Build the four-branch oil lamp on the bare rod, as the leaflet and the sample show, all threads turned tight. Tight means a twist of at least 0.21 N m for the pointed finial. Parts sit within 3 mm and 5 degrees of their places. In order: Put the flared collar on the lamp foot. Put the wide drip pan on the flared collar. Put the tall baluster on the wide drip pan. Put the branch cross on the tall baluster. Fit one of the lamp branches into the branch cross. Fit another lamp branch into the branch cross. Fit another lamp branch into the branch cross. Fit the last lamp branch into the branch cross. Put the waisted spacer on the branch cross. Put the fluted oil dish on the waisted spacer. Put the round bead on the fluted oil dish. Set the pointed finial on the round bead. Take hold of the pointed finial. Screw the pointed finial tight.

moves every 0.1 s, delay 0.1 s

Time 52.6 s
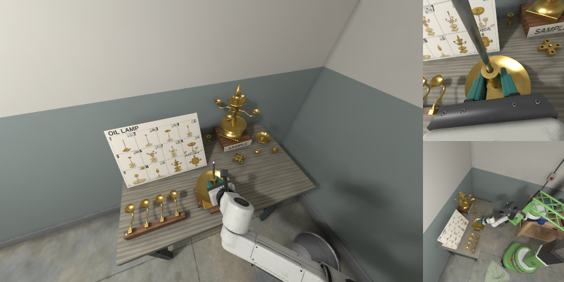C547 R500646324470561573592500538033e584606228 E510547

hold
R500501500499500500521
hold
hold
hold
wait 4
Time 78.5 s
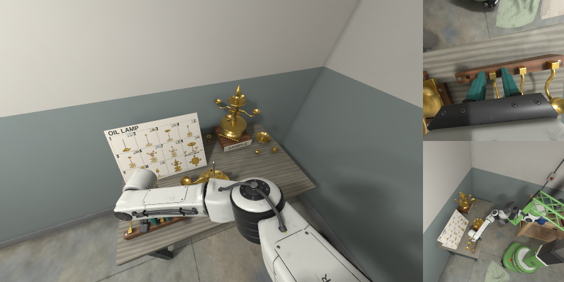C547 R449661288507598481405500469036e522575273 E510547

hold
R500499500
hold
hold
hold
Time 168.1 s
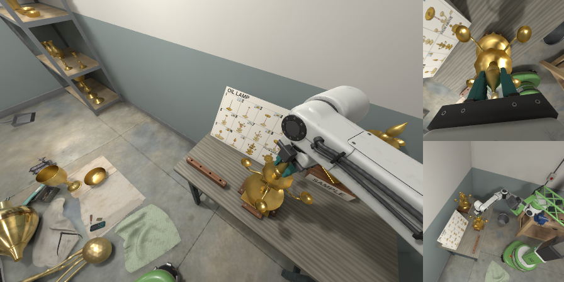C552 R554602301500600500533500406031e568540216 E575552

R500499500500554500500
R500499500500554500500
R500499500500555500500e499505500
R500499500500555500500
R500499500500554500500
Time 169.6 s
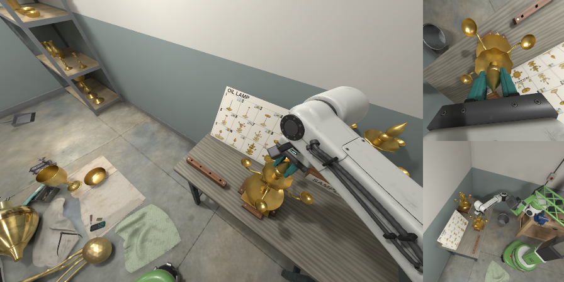C552 R554602301500600500457500590031e566551216 E575552

R500499500500554500500
R500499500500554500500e497508501
R500499500500551500500
R500499500500533500500
hold
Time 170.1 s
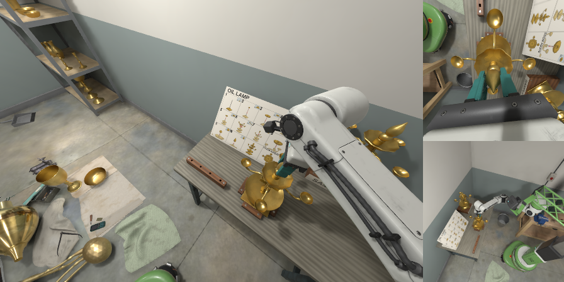C552 R554602301500600500549500587031e564556216 E575552

R500499500500502500500
hold
hold
R500499500500500500513
hold
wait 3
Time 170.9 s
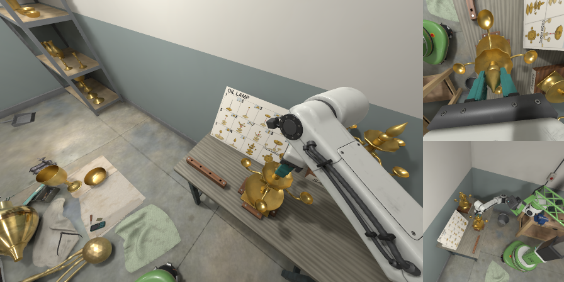C552 R554602301500600500559500581033e564557216 E575552

hold
hold
hold
R500500500500488500500
R500500500500468500500e504490499
R500499500500452500500
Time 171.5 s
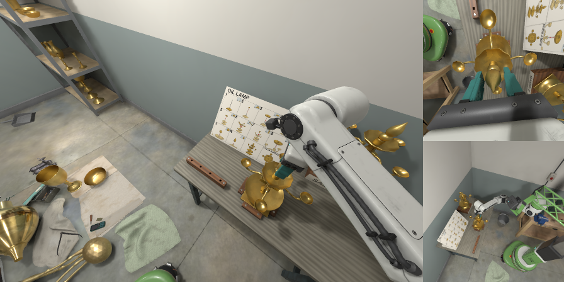C552 R554602301500600500554500584044e564557216 E575552

R500499499500446500500
R500500500500446500500
R500500500500446500500e503490500
R500499500500446500500
R500499499500445500500e503490499
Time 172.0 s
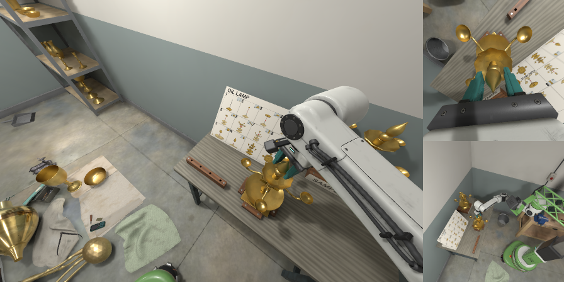C552 R555602301500600500466500594044e566551216 E575552

R500500499500445500500
R500500500500446500500e502491500
R500500500500446500500
R500499500500446500500e502490501
R500499500500446500500
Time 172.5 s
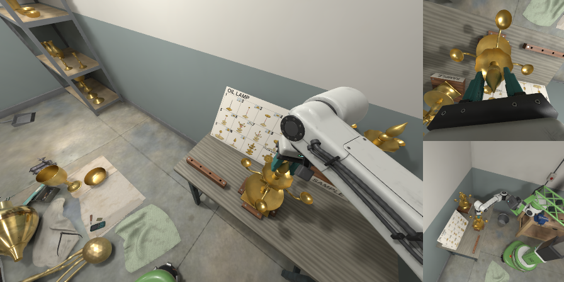C552 R555602301500600500403500524044e567547216 E575552

R500499500500446500500
R500500499500445500500e502492499
R500500500500445500500
R499499500500446500500
R499500500500446500500e501492500
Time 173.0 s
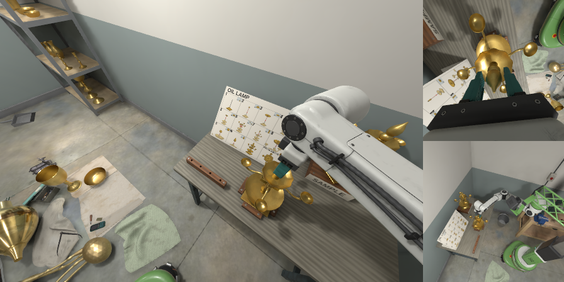C552 R555602301500600500433500426044e568543216 E575552

R500500500500446500500
R500499500500446500500
R499500500500446500500
R500500499500445500500e501494499
R500500499500445500500
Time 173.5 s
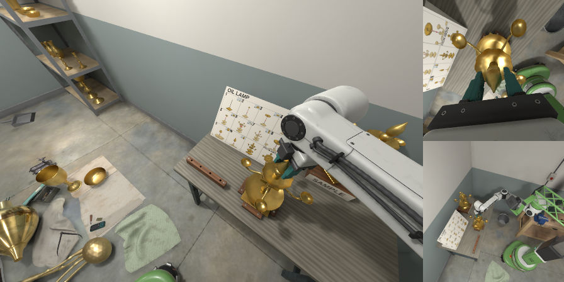C552 R554602301500600500523500403044e568540216 E575552

R500499500500446500500
R500499500500446500500e500496501
R500499500500446500500
R500500500500446500500e501493499
R500501500500446501500
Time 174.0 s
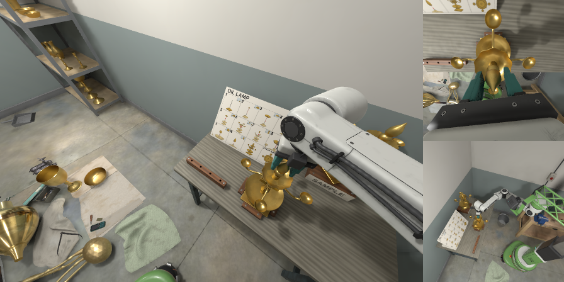C552 R555603301500600500594500465044e568538216 E575552

R500499500500457501460
R500498500500478500460
R500500500500494500460
R500500500500499500460
hold
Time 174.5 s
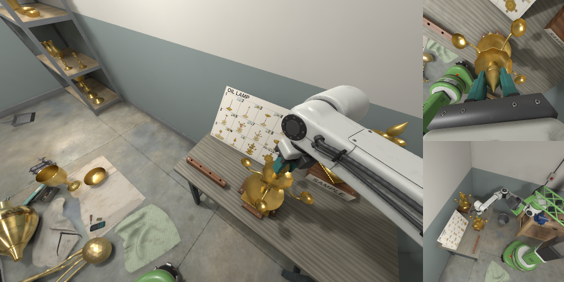C552 R554602301500600499599500513032e568537216 E575552

hold
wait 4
R500500500500522500500e500499500
R500500500500544500500
R500500500500554500500
R500500500500554499500e500503499
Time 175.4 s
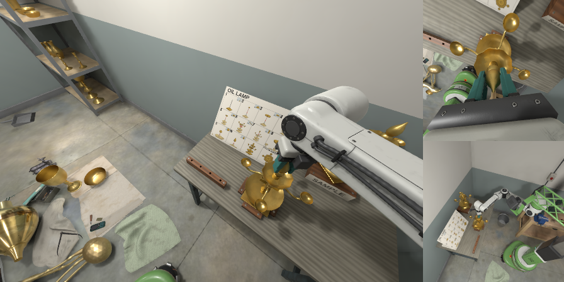C552 R554602301500600500599500484031e568537216 E575552

R500500500500554499500
R500500500500555499500
R500500500500555499500e500502499
R500500500500554499500
R500500500499554500500
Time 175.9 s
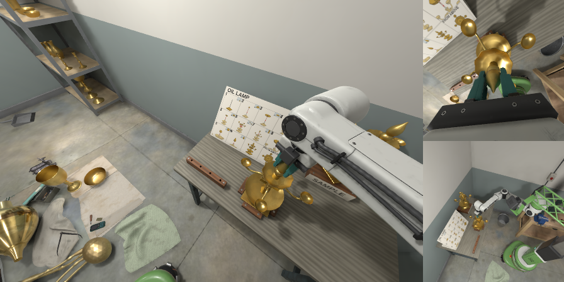C552 R554602301500600500542500409031e568539216 E575552

R500500500499554500500e499504500
R500500500499554500500
R500500500499555500500
R500499500499555500500e498506502
R500499500499554500500
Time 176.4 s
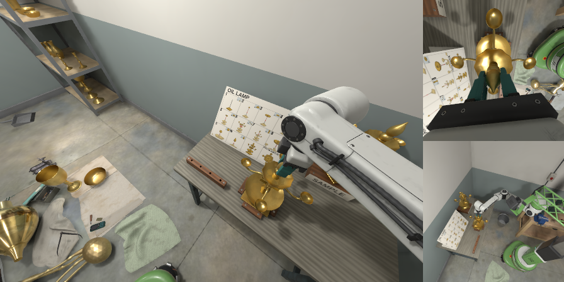C552 R554602301500600500448500414031e568542215 E575552

R500499500499554500500e499503500
R500499500500554500500
R500499500500555500500
R500499500500555500500e498507502
R500499500500554500500
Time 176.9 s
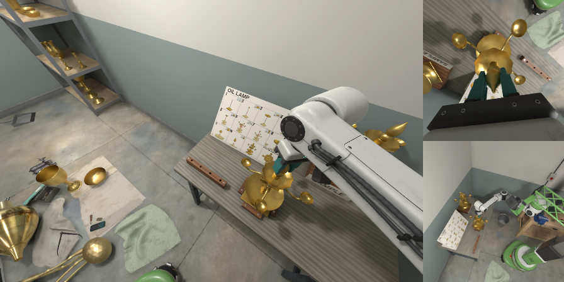C552 R554602301500600500401500485031e567546215 E575552

R500499500500554500500
R500499500500554500500e498507501
R500499500500554500500
R500499500500555500500e498507500
R500499500500555500500
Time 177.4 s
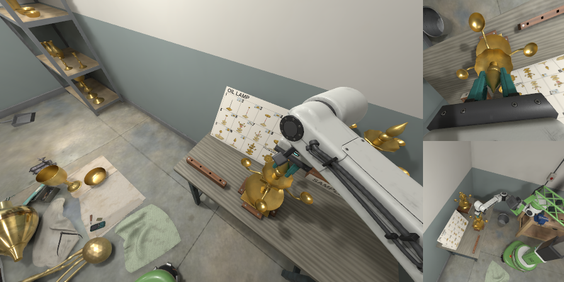C552 R554602301500600500439500579031e566550216 E575552

R500499500500554500500e498507500
R500499500500554500500
R500499500500554500500
R500499500500551500500e496510501
R500499500500533500500
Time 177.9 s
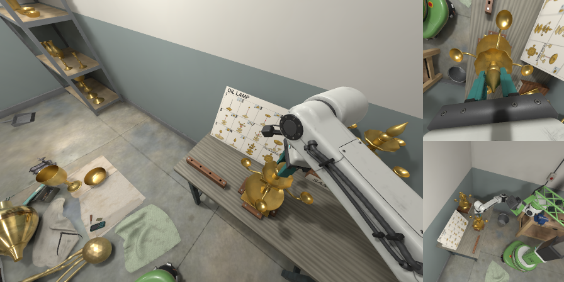C552 R554602301500600500532500595031e565555216 E575552

R500499500500513500500
hold
hold
R500499500500500500513
hold
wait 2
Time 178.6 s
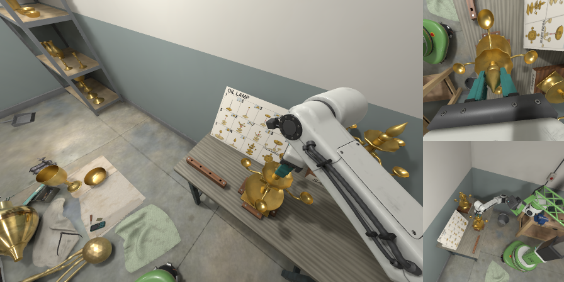C552 R554603301500600500558500581031e564557216 E575552

hold
hold
R500500500500496500500
R500500500500478500500
R500500500500459500500e504490499
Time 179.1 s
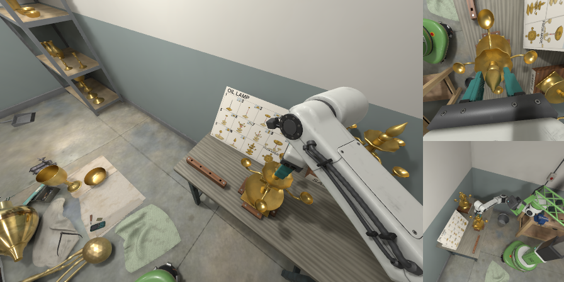C552 R555602301500600500557500582044e564556216 E575552

R500499499500448500500
R500499499500446500500
R499500500500446500500e503490499
R500500500500446500500
R500499500500446500500
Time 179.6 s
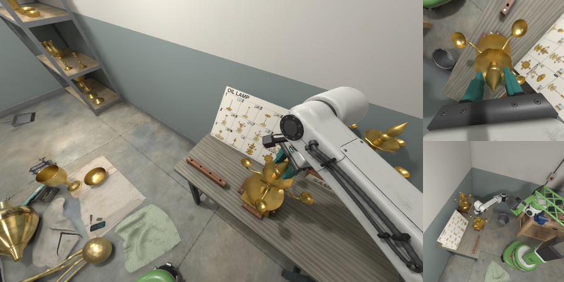C552 R554602301500600500474500597044e566552216 E575552

R500500499500446500500e503490500
R500499500500446500500
R500499500500446500500
R500500500500445500500e502492499
R500500500500445500500
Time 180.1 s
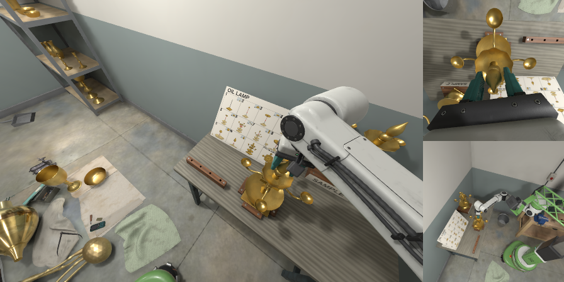C552 R555602301500600500406500533044e567547216 E575552

R500499499500446500500
R500500500500446500500e501492501
R500499500500446500500
R500499500500446500500
R499500500500446500500e501494500
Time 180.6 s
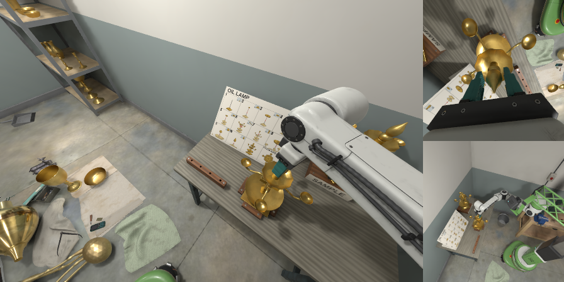C552 R555603301500600500414500448044e568543216 E575552

R500500500500446500500
R500499500500445500500
R500500499500445500500e501493500
R500500500500446500500
R500500500500446500500
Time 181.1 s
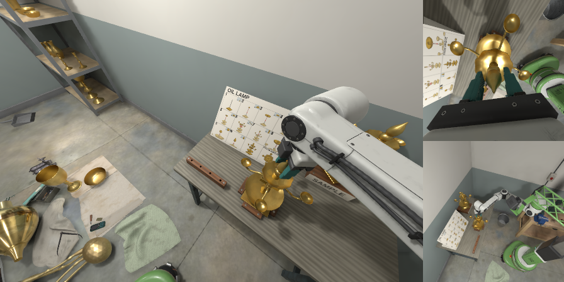C552 R555602301500600500505500400044e568540216 E575552

R500499500500446500500e500496501
R500499500500446500500
R500499500500446500500e501493499
R499501499500446500500
R499500499500445500500
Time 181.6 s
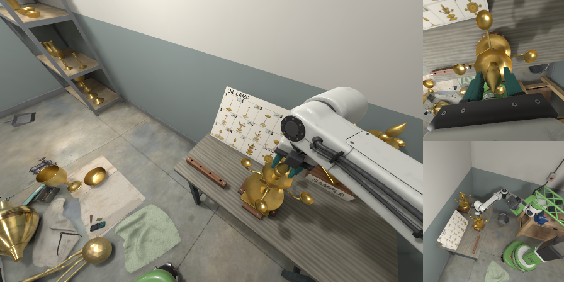C552 R555602301500600500585500447044e568538216 E575552

R500499500500449500460e500496500
R500499500500467500460
R500499500500487500460
hold
R500500500500501501461
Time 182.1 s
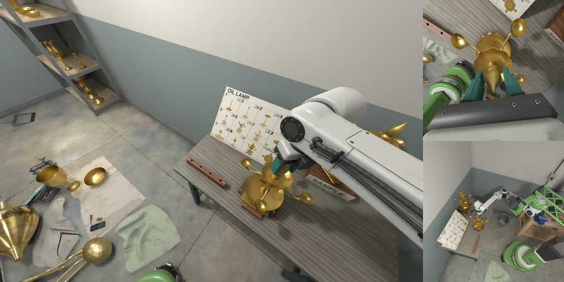C552 R555603301500600500599500513039e568537216 E575552

hold
R500500500500500500500
hold
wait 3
R500500500500522500500
R500500500500544500500e500501500
